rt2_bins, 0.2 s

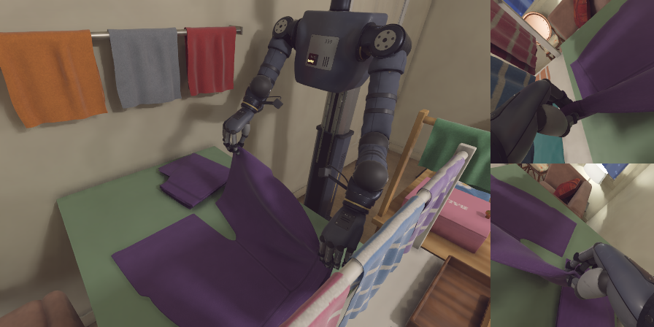R 535 19 1020, 0 0 -100, 100 0 0, 0, tips 15 48 121, 26 57 125, 3 59 125, -12 53 122, -27 55 109. L 587 443 921, -1 4 -100, -99 -11 0, 0, tips 15 -46 121, 17 -60 125, 3 -57 125, -12 -52 122, -28 -54 109. Base. Camera 1021 620 1441, -56 -64 -53, -77 64 3

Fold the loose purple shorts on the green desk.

0 153 128 139 128 130 128 255 128 128 128 128 128 128 128 128 128 128 128 128 128 127 128 141 128 134 130 130 129 255 128 128 128 128 128 128 128 128 128 128 128 128 128 128 128 128 128 128
